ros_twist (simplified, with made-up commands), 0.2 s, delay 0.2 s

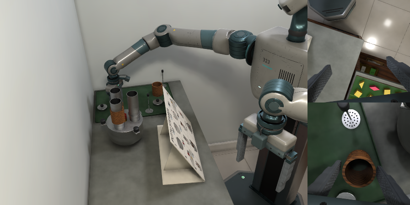R 518 -730 65, 0 0 -100, 82 57 0, 81. L 548 250 399, 0 0 -100, 0 100 0, 128. Base. Camera 1088 548 1050, -44 -69 -58, -82 57 -5

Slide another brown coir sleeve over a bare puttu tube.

right_twist: {linear: {x: 0.001, y: -0.001, z: -0.003}, angular: {x: 0.00, y: 0.00, z: 0.00}}
right_gripper: {position: 0.041}
left_twist: {linear: {x: 0.000, y: 0.000, z: 0.000}, angular: {x: 0.00, y: 0.00, z: 0.00}}
left_gripper: {position: 0.128}
cmd_vel: {linear: {x: 0.000, y: 0.000}, angular: {z: 0.00}}
